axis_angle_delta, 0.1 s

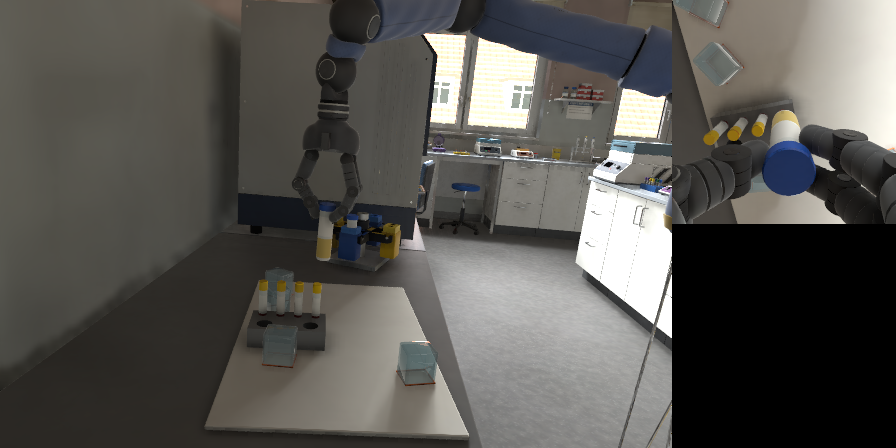R 888 -132 269, 1 0 -100, -96 27 -1, 19, tips 0 -21 176, 15 20 178, -15 20 178. Base. Camera 922 786 463, -6 -97 -24, -100 4 7

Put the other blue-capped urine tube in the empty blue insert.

position: -1.6 -5.0 1.1; rotation: 0.05 0.04 -1.00 1.5; gripper: 0.4; thumb: 0.0 0.6 -0.1; index: 0.0 -0.5 -0.1; middle: 0.0 -0.4 -0.1
base: 0.0 0.0 0.0
